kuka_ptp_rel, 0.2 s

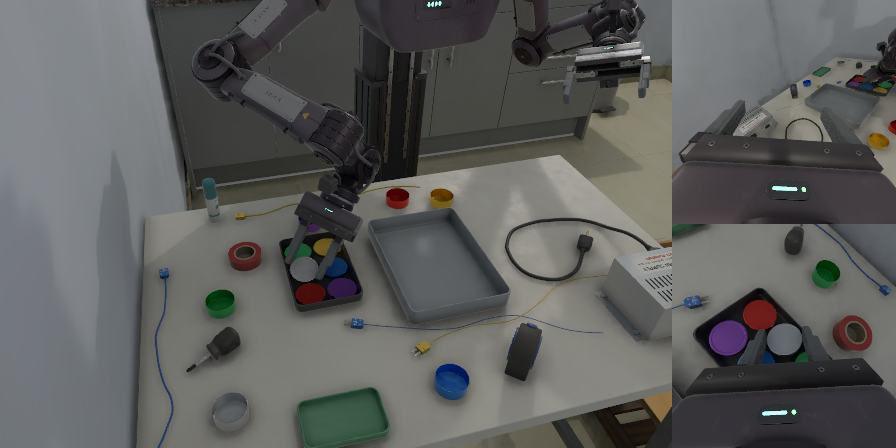R joints 9 59 -29 109 -74 -80 -28, 424 -431 29, 34 -62 -71, -72 -65 23, 51. L joints -18 24 22 138 -60 -8 -150, 443 140 266, 69 -69 -22, -72 -62 -29, 110. Torso joints 740. Base. Camera 1104 -640 686, -73 29 -62, 37 93 -1

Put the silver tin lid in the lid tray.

R: PTP_REL {A1 0.02, A2 0.04, A3 -0.04, A4 -0.01, A5 0.05, A6 0.03, A7 -0.01}
R: GRIP(66.2)
